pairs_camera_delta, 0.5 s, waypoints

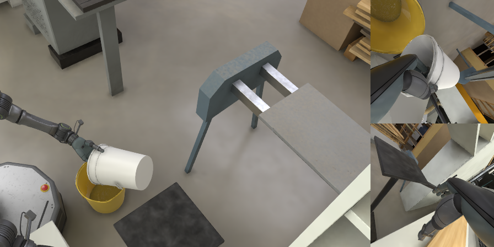R -277 413 988, 25 72 65, 95 -5 -31, 114, tips 18 -13 147, 25 124 148, 5 125 149, -15 125 145, -33 123 122. L -410 143 1840, 78 13 -61, -35 -72 -60, 0, tips 18 -46 147, 26 -62 149, 6 -61 149, -15 -60 144, -33 -72 129. Camera 2131, 6 -57 -82

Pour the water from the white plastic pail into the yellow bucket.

R: position x=+0 y=+0 z=+0 | L: position x=+0 y=+0 z=-1 rotation rx=+0.2 ry=+0.1 rz=-0.2 grip=+1 thumb thumb_x=-1 thumb_y=-27 thumb_z=-12 index index_x=-3 index_y=+20 index_z=-9 middle middle_x=+0 middle_y=+10 middle_z=-6 ring ring_x=+1 ring_y=+2 ring_z=-1 little little_x=+0 little_y=+1 little_z=+0
